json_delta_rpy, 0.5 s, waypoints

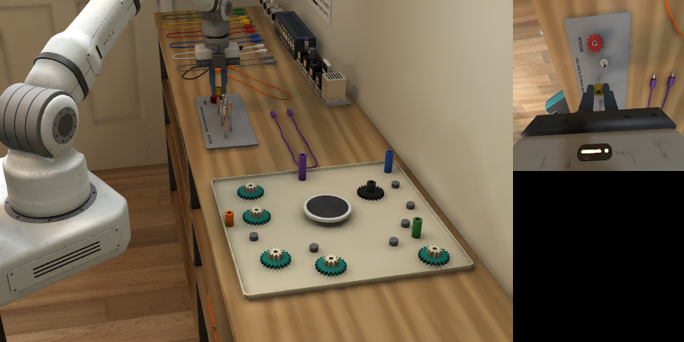R 684 318 79, 1 0 -100, 86 -50 0, 17. Base. Camera -367 -1116 837, 55 67 -49, 77 -64 -1

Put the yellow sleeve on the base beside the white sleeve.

{"arm": {"position": {"x": -1.5, "y": 0.8, "z": -5.0}, "grip": 0.08}}
